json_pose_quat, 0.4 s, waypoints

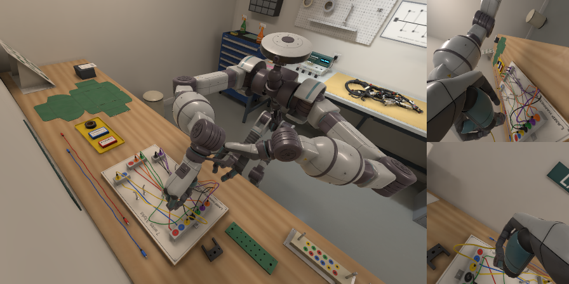R 919 139 184, 4 0 -100, 100 -1 4, 0, tips 23 50 134, 28 64 136, 9 56 78. L 751 164 225, 60 -10 -79, 0 99 -13, 10, tips 22 -36 153, 23 -79 155, 9 -54 93. Base. Camera 1136 402 777, -59 -45 -67, -68 73 11
{"right": {"position": [0.919, 0.139, 0.184], "rotation": [0.015, 0.710, 0.704, 0.012], "gripper": 0.000, "thumb": [0.023, 0.050, 0.134], "index": [0.028, 0.064, 0.136], "middle": [0.009, 0.056, 0.078]}, "left": {"position": [0.751, 0.164, 0.225], "rotation": [0.316, -0.018, 0.947, -0.060], "gripper": 0.010, "thumb": [0.022, -0.036, 0.153], "index": [0.023, -0.079, 0.155], "middle": [0.009, -0.054, 0.093]}, "base": [0.000, 0.000, 0.000]}

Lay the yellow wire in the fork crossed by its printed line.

{"right": {"position": [0.913, 0.106, 0.143], "thumb": [0.028, 0.073, 0.120], "index": [0.032, 0.044, 0.121]}, "left": {"rotation": [0.316, -0.018, 0.947, -0.061]}}
